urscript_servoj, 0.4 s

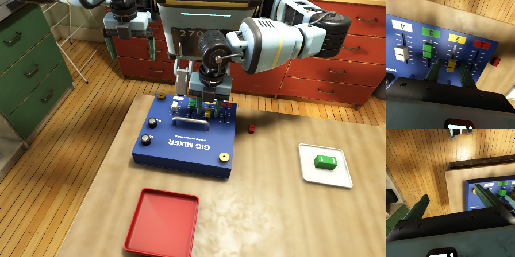R joints 147 55 -88 129 -65 98 -104, 372 -219 1006, 0 0 -100, 0 100 0, 110. L joints 130 16 -92 93 98 -89 69, 499 20 906, -1 -1 -100, 14 99 -1, 42. Torso joints 336. Base. Camera 1013 -10 1420, -65 -2 -76, -5 100 2
servoj([2.5588, 0.9552, -1.5394, 2.2457, -1.1339, 1.7080, -1.8149]) # right
rq_move(0) # right
servoj([2.2698, 0.2760, -1.6118, 1.6207, 1.7144, -1.5572, 1.2033]) # left
rq_move(157) # left
set_torso([0.336])
set_base([0.000, 0.000, 0.0000])

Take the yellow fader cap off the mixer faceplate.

servoj([2.5587, 0.9564, -1.5394, 2.2458, -1.1340, 1.7081, -1.8160]) # right
servoj([2.2698, 0.2749, -1.6116, 1.6198, 1.7142, -1.5576, 1.2035]) # left
rq_move(255) # left
